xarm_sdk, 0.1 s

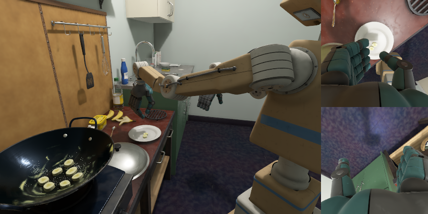R 661 -243 846, 0 0 -100, 0 100 0, 156, tips 0 -96 181, 43 93 184, 14 93 184, -14 93 184, -43 93 184. L 710 305 885, 0 -1 -100, 3 -100 1, 29, tips 0 29 180, 43 -26 184, 14 -26 184, -14 -26 184, -43 -26 184. Camera -201 728 1317, 79 -48 -37, -52 -86 0
right.set_servo_cartesian([661.1, -242.7, 845.6, -179.9, -0.1, -180.0])
right.set_gripper_position(850)
right.move_thumb(0.0, -95.8, 180.6)
right.move_index(42.7, 92.9, 183.7)
right.move_middle(14.2, 92.9, 183.7)
right.move_ring(-14.2, 92.9, 183.7)
right.move_little(-42.7, 92.9, 183.7)
left.set_servo_cartesian([710.3, 305.3, 884.8, 179.2, -0.2, 1.5])
left.set_gripper_position(157)
left.move_thumb(0.0, 28.9, 180.4)
left.move_index(42.7, -25.7, 183.7)
left.move_middle(14.2, -25.7, 183.7)
left.move_ring(-14.2, -25.7, 183.7)
left.move_little(-42.7, -25.7, 183.7)

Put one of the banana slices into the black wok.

right.set_servo_cartesian([661.1, -242.5, 845.7, -179.9, -0.1, -180.0])
left.set_servo_cartesian([708.4, 304.5, 869.7, 179.5, -0.6, -7.0])
left.set_gripper_position(158)
left.move_thumb(0.0, 29.2, 180.4)
left.move_index(42.7, -25.5, 183.4)
left.move_middle(14.2, -25.5, 183.4)
left.move_ring(-14.2, -25.5, 183.4)
left.move_little(-42.7, -25.6, 183.4)
